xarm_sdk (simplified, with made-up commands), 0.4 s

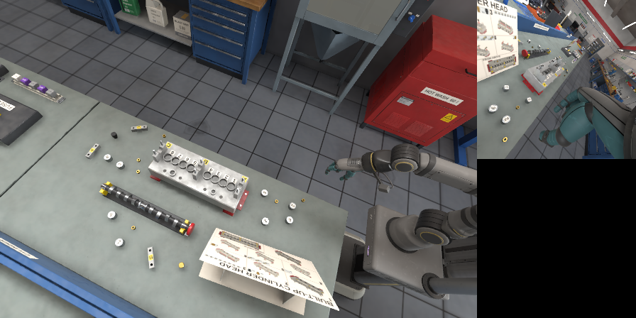R 479 3 306, 0 0 -100, 100 0 0, 26, tips 13 13 105, 12 66 105, 6 37 62. Base. Camera 743 459 990, 9 -48 -87, -93 -36 10
arm.set_servo_cartesian([479.3, 3.0, 305.8, -180.0, 0.2, 90.0])
arm.set_gripper_position(275)
arm.move_thumb(12.7, 12.6, 104.7)
arm.move_index(12.1, 65.9, 105.5)
arm.move_middle(5.6, 36.8, 62.4)
base.move(0.0, 0.0, 0.0)

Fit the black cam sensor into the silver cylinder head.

arm.set_servo_cartesian([479.0, 1.9, 305.9, -180.0, 0.1, 90.0])
arm.move_thumb(12.8, 13.3, 104.7)
arm.move_index(12.1, 65.9, 105.4)
arm.move_middle(5.6, 36.8, 62.6)
base.move(3.0, -40.2, 7.5)
